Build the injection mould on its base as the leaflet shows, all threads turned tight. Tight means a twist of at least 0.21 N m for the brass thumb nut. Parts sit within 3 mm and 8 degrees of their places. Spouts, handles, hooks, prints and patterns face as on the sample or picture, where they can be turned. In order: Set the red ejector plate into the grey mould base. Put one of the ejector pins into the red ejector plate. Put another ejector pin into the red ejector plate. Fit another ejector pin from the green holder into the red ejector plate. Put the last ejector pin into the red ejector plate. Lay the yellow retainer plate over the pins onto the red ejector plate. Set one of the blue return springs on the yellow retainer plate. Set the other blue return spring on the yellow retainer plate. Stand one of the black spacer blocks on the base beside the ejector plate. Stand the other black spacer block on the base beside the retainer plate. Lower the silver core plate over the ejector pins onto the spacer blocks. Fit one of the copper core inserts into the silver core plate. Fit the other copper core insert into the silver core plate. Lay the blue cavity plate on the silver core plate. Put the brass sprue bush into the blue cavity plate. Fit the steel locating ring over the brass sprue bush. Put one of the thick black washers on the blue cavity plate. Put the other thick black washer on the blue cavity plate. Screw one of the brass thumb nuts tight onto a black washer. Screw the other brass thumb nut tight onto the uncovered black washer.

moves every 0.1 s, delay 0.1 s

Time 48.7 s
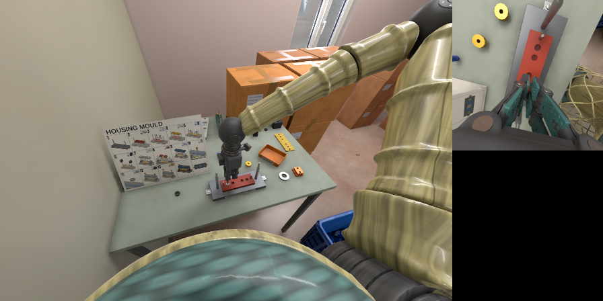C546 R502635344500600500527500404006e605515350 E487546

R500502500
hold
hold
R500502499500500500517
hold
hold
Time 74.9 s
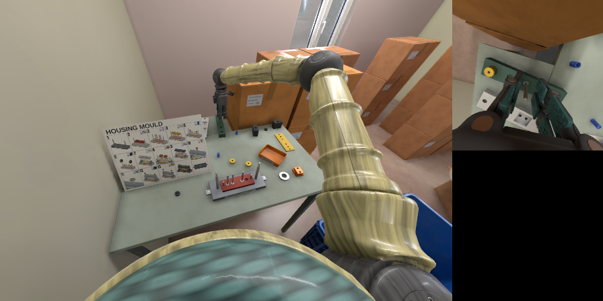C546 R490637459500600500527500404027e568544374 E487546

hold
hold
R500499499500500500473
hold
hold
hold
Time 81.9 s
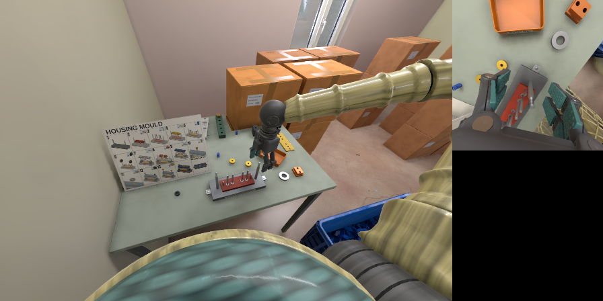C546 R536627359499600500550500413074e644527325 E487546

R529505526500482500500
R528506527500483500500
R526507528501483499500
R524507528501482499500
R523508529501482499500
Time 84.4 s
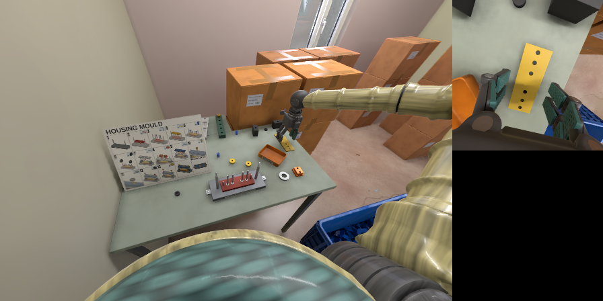C546 R584647421500600500597500524074e650547329 E487546

R500502500
R500506500
R500511500
R500513501
R499511501
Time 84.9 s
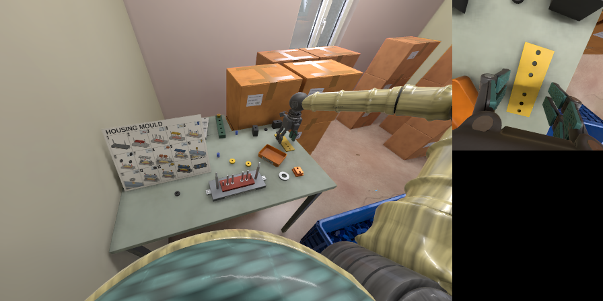C546 R585652421500600500597500524074e649548330 E487546

R499506500
R499502499
hold
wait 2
R500499500500500500470
hold
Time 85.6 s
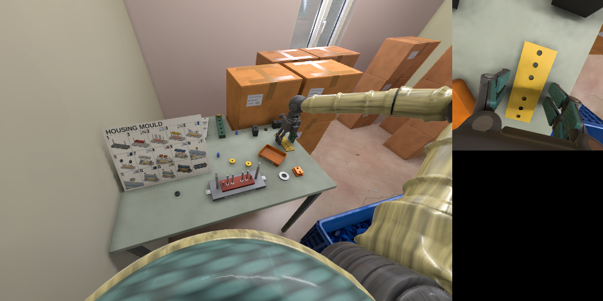C546 R585654421500600500597500524074e649549330 E487546

hold
hold
R499500500
hold
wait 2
R498496498500501500500
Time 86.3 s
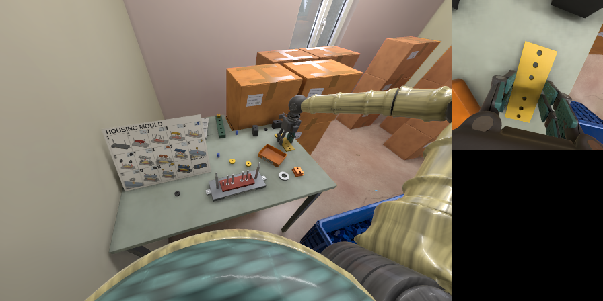C546 R585654421500600500597500524053e649549331 E487546

R496491496500502500500
R490483492500505500500
R483477486500509500500
R475471480500513500500
R470468476500515500500
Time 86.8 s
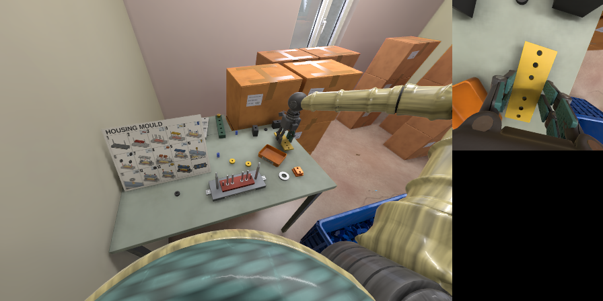C546 R581648417500600500599500516053e650546328 E487546

R468469474499516500500e499488496
R467471474499517500500
R465472473499517500500
R463472471499518500500
R463473470499518500500
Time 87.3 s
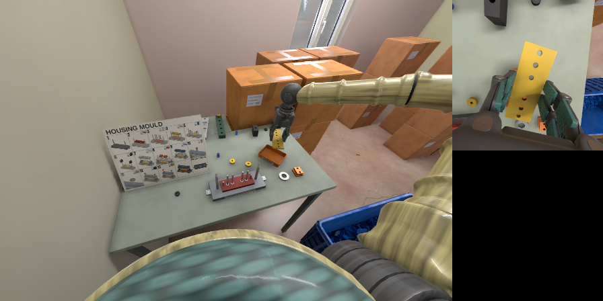C546 R561630402500600500598500482053e648536326 E487546

R464476470500518500500
R464479470500517500500
R465481469499517500500
R465483467499517501500
R464485466500518501500
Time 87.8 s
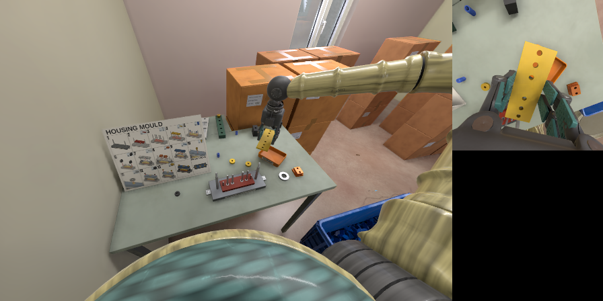C546 R544619387501600500588500453053e642527327 E487546

R465487465500518500500
R466490464499517500500
R468493462499517501500
R470496460499517501500
R472500460499518500500
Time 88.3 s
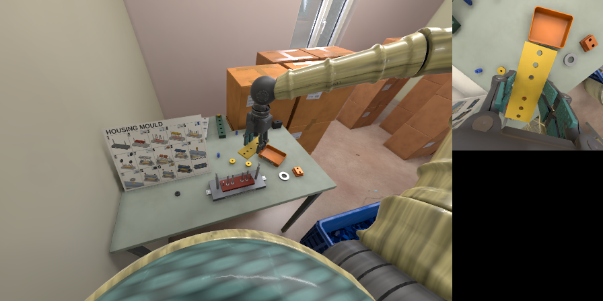C546 R526613367500600501568500427053e632514329 E487546

R474504461500518500500
R479510464500517500500
R485515467499516501500
R490518473499514501500
R493519479499511501500
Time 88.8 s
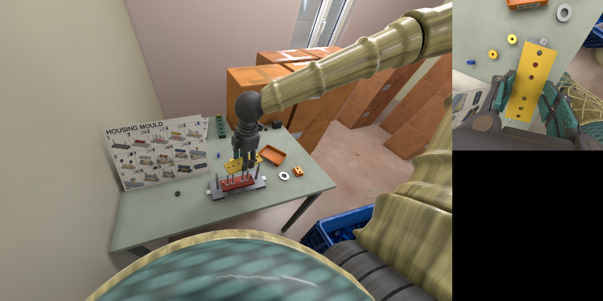C546 R514617347500600501541500409053e619503332 E487546

R495517486500508500500
R498513492500505500500
R499509496
R500506498
R500503500
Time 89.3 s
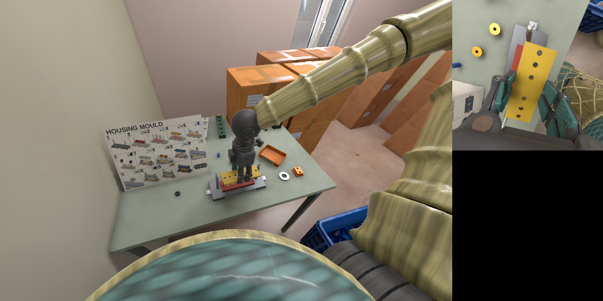C546 R512626340500600500528500404053e612502335 E487546

hold
hold
hold
R499500503
R498501506
R497502510
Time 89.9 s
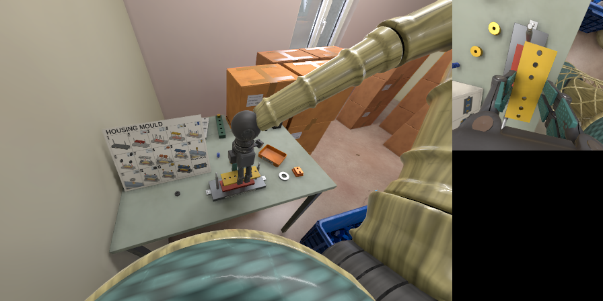C546 R512626341500600500528500404053e612502336 E487546

R496503512500500501500
R496505510
R497507507
R498507504
R499505501
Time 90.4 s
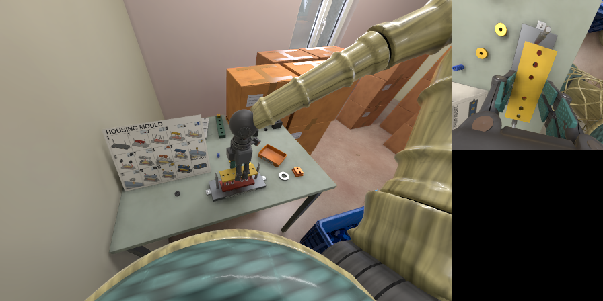C546 R510629346499600500528500404053e610504339 E487546

R500503499
R500502499
hold
hold
hold
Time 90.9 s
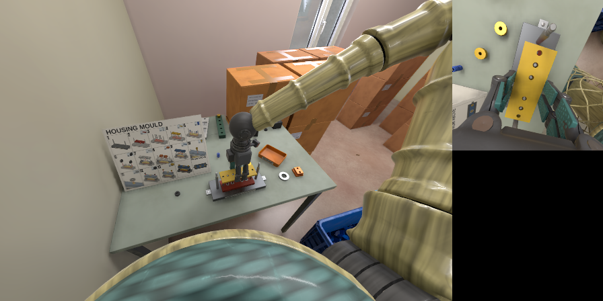C546 R510631346499600500528500404053e609505340 E487546

R500501500
R500504500
R500509500
R500513499
R499516499
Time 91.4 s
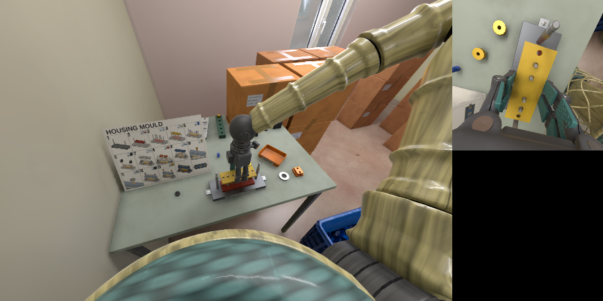C546 R510634346499600500528500404053e608505341 E487546

R499517500
R500517500
R500516500
R500514499
R500511499
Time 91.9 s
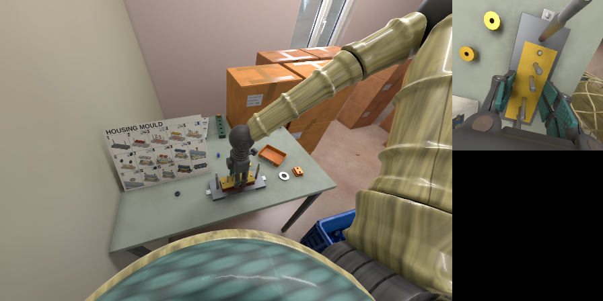C546 R510644346499600500528500404053e603510347 E487546

R500507500
R500504500
hold
hold
R500502500499500500516
R500501500
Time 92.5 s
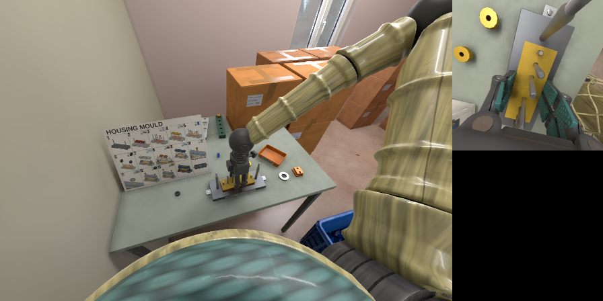C546 R510646346499600500528500404053e602510349 E487546

hold
hold
R499497499
R500492500500499500500
R501483501500498500500
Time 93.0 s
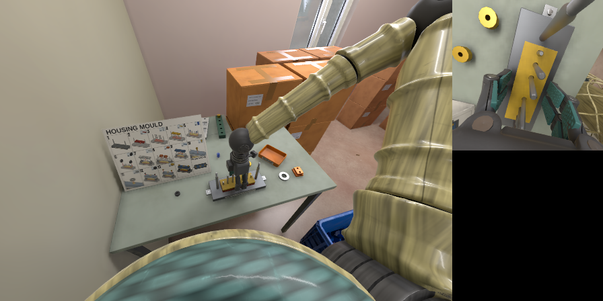C546 R510646346499600499528499404070e602511348 E487546

R502472501500496500500
R502463504500493500465
R501457509500489500500
R499459515500487500500
R495466521500485500500
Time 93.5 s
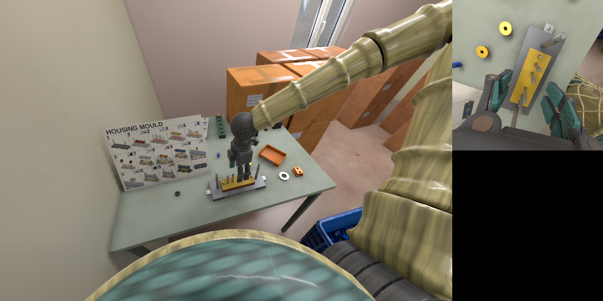C546 R511630348499600500539500408058e612505339 E487546

R491478529500484500500
R486490536500483499500
R484501540500483499500
R482509542501484500500
R481516541501486500500
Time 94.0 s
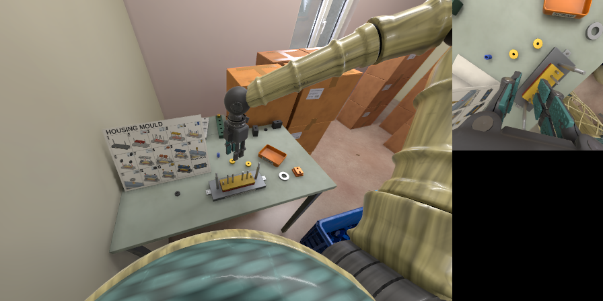C546 R505620367500600499567500426035e609509344 E487546

R480522540501487500500
R479526537501487500500
R480528533501488500500
R483528527501490500500
R485526522501491500500
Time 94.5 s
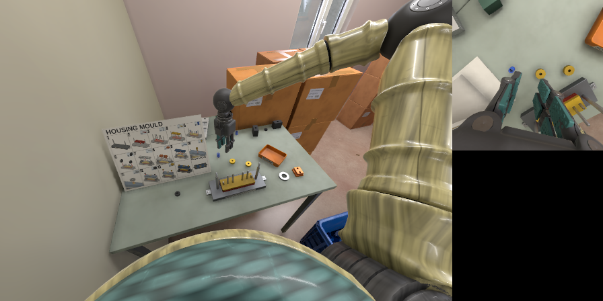C546 R495631385500600499582499442035e597517355 E487546

R489521515501493501500
R493517509500496501500
R497512505
R499508502501499500500
R499503500
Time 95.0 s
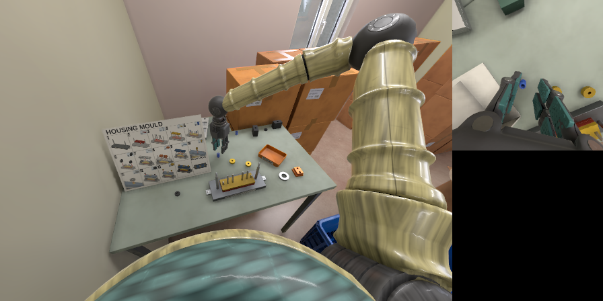C546 R490642393500600499587500452035e589525362 E487546

hold
hold
hold
R499503501
R498507501
